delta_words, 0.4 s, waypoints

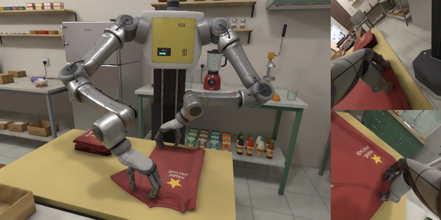R -62 453 562, 0 100 0, 96 0 -27, 47, tips 13 19 134, 25 83 136, 6 83 135, -11 83 132. L 25 455 868, 0 100 0, 96 -1 -27, 47, tips 14 -19 134, 25 -82 136, 6 -83 135, -11 -83 131. Base. Camera 472, 1 31 95, 100 -2 0

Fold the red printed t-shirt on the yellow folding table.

R right 1 down 3 tipaway 0 close 2t500502500i500498499m500500500r500499500 L down 3 tipleft 1 open 1t500500500i500502500m500500500 B500500500
